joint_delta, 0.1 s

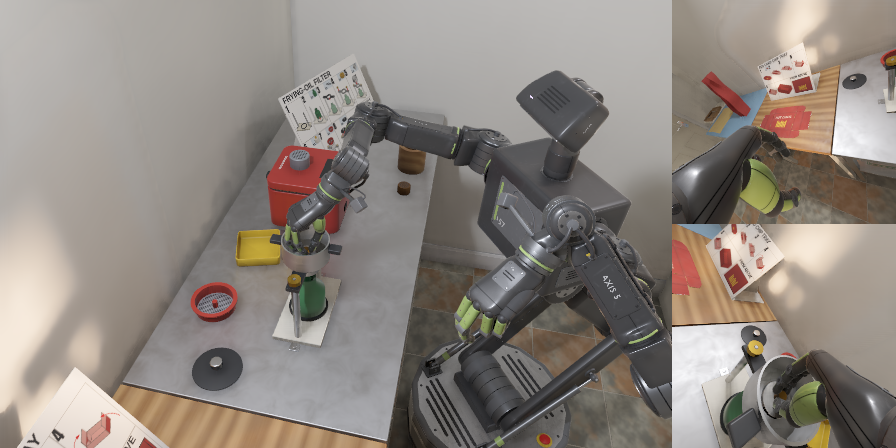R joints 103 31 -85 92 -112 83 -118, 574 -109 212, 2 -1 -100, 100 -1 2, 5, tips 15 36 124, 24 53 125, 7 60 126, -10 43 56, -22 42 51. L joints 109 63 -56 112 85 -113 52, 402 310 349, 1 0 -100, -99 -15 -1, 44, tips 15 -17 124, 23 -77 125, 6 -76 125, -10 -41 66, -22 -40 59. Torso joints 325. Base. Camera 820 763 1049, -26 -72 -65, -94 34 0

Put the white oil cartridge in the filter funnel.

R495501498504495497504495t499513496i500499500m499489495r500499500l500500500 L500500500500500500500501t500500500i501500500m499500500r500500500l500500500 B500500500
